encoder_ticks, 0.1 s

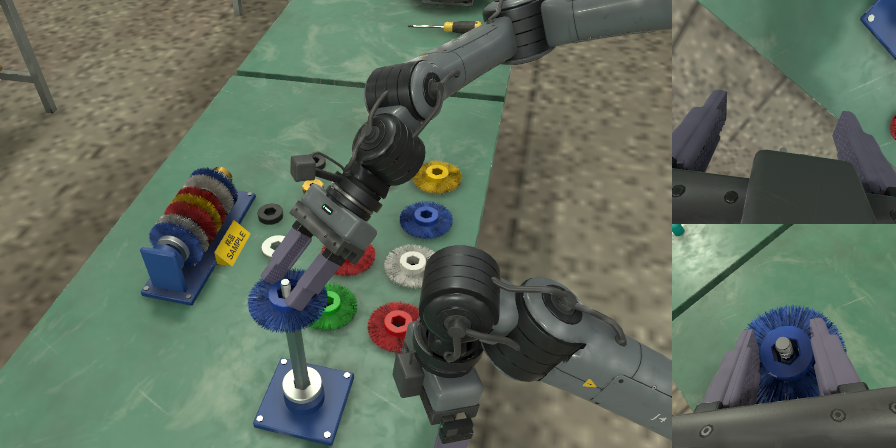R joints 50 50 -53 100 -39 -30 -98, 656 -205 257, 73 32 -60, 40 -92 0, 44. L joints 31 -12 -31 85 8 -111 25, 536 -21 189, 12 0 -99, 0 -100 0, 94. Torso joints 488. Base. Camera 686 345 850, -13 -73 -67, -97 23 -6
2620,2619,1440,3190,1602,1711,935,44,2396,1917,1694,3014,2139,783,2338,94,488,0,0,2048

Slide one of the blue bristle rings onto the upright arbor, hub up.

2591,2613,1423,3171,1657,1716,896,35,2396,1917,1694,3014,2139,783,2338,94,488,0,0,2048
